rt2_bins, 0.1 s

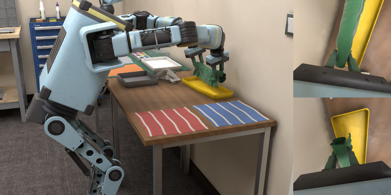R 686 -71 887, 22 20 -96, -96 -13 -25, 32. L 661 103 888, 27 -14 -95, -96 -13 -26, 32. Base. Camera -181 -1614 1381, 27 90 -34, 96 -30 -1

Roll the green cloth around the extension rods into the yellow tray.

0 130 128 125 127 130 127 187 130 128 125 128 130 128 187 128 128 128
